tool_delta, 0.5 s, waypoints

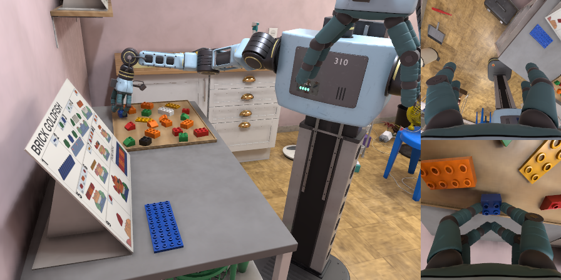R -354 468 1174, -25 96 -15, 52 0 -86, 25, tips 19 -20 130, 19 21 131, -19 5 126, -19 -5 126. L 197 105 400, 0 100 0, -80 0 60, 112, tips 19 66 131, 19 -66 131, -19 -66 131, -19 66 131. Base. Camera 511, 2 45 89, 100 -4 0

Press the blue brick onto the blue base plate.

R492633444491500471486t500521491i500467484m500485492r500515492 L501499500500500500500 B500500501
